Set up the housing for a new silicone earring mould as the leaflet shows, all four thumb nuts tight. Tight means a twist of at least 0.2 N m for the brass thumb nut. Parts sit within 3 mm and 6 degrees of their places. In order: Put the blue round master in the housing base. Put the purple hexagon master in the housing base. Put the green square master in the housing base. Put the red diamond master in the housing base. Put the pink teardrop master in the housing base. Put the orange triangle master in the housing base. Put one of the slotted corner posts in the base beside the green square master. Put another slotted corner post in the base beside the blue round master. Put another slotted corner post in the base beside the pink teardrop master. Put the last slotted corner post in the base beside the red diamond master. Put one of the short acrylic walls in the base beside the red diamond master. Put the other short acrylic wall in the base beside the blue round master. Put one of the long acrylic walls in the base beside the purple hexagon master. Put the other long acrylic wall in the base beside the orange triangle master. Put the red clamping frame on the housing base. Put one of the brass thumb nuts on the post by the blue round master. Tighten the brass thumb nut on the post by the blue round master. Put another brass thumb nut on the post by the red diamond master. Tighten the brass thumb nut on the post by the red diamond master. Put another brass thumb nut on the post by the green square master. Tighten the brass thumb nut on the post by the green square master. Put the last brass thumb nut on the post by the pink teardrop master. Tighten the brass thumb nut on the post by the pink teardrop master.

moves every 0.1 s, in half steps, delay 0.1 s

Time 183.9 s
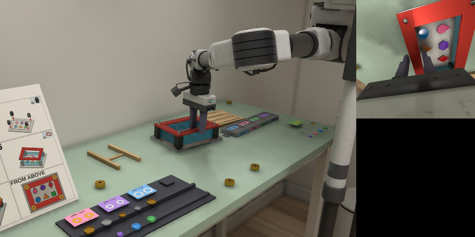C519 R521613552500600500437500578036e545532469

R500496500
R500486500
R500472500
R498464496500498500500
R491460489500492500500
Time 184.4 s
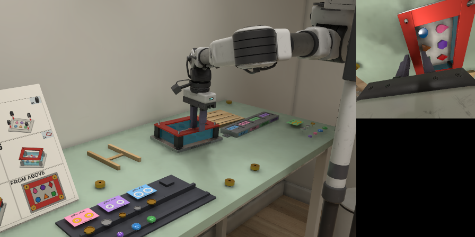C519 R521609552500600500437500578031e546529468

R479466478500482500513
R465482462500470500500
R453498445500458500500
R440506430500446500500
R433508423500440500500
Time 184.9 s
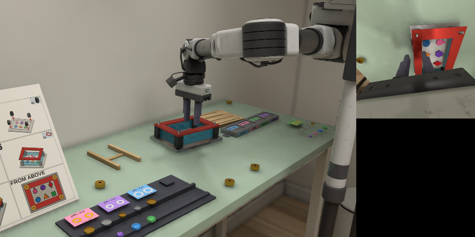C519 R514604544500600500422500563031e550526464

R430508419500436500500e526510477
R428508418500436500500e520514482
R428508418500436502500
R428508418500436502500
R430508417500436500500
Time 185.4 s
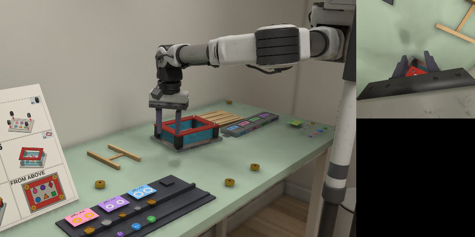C519 R494606521500600500400500504044e556529459

R430508419500438500500
R430508419500438502500
R428508418498436502500
R428508418498436500500
R428508420500438500500
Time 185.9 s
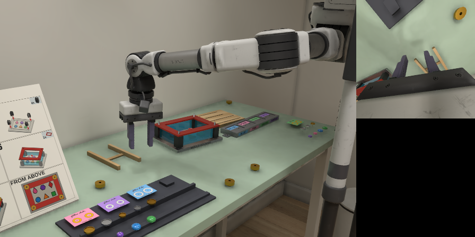C519 R475609499500600500415500448044e553532461

R428508420500438502500
R431508421498438502500
R435508427498442502500
R447510442500454502500
R470520465500474502500
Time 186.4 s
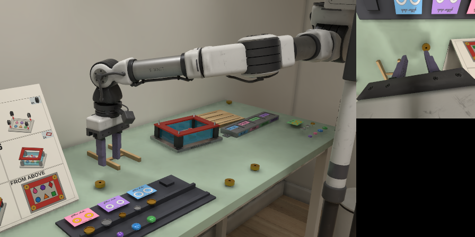C519 R459611480500600500451500413044e546535467

R488526487498490500500
R496520498498498500500
R498510500
R500504500
hold
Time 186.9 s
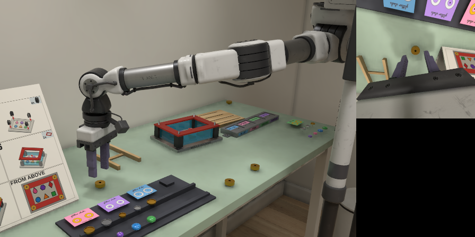C519 R455616475500600500462500407044e543539471

hold
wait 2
R502512500500508500500
R502526498500516500500
R502534498500516498500
R502532500500512498500
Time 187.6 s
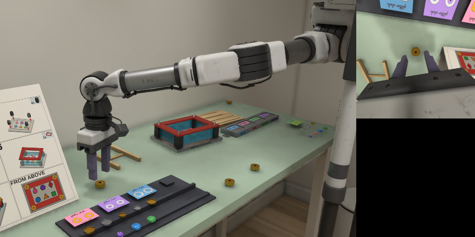C519 R455618475500600500457500410044e543540471

R502528502
R500522500
hold
hold
R500500500
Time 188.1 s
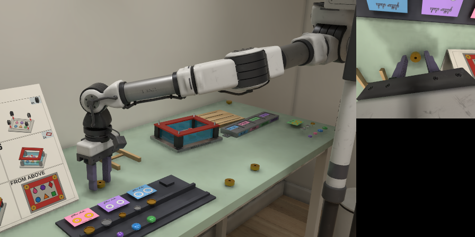C519 R456625475501600500452500412044e542544473

R500500500500502500472
hold
R500500500500500500500
hold
hold
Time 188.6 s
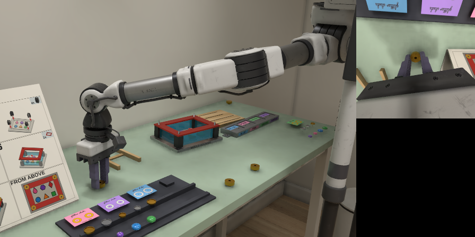C519 R456625475501600500452500412025e542544473

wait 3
R502480502
R507458507500496500500
R521438526500482500500
R540434550500464500500
R557450572500450500500e538464459
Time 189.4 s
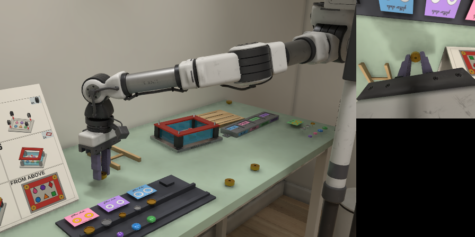C519 R457617477501600500457500410024e545539469

R566472585502442500500
R571484591502438500500
R571484593502436500500
R571484593502436500500
R571484593502436500500
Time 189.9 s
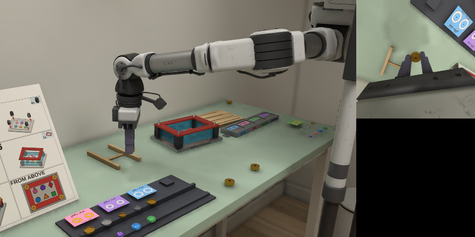C519 R476608501500600500513500401024e554529460

R571486593502436498500
R571486593502436498500
R571486593500436500500
R571484591500436500500
R568484587502440500500
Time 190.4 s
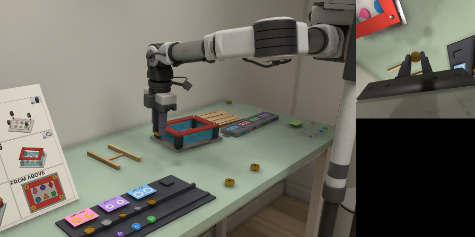C519 R494604526499600499565500424024e553523462

R561488580502446500500e482492518
R541504556502462500500e483506514
R519520528500478498500
R507522509
R502514502500498500500
